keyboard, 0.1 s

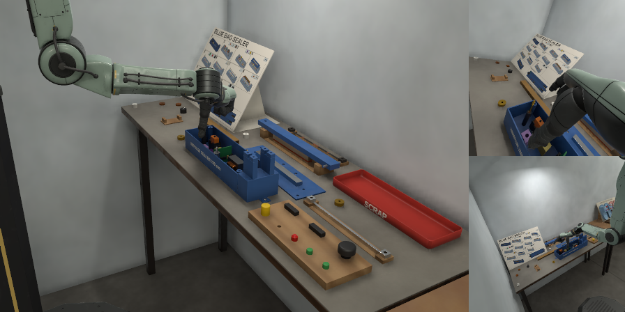R -57 559 1417, -11 92 38, 40 -31 86, 82, tips 19 -13 147, 19 125 148, 8 53 90, -13 48 80. Base. Camera 671, 1 43 90, 100 -2 0

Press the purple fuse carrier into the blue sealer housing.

> w1 i1 q2 l1
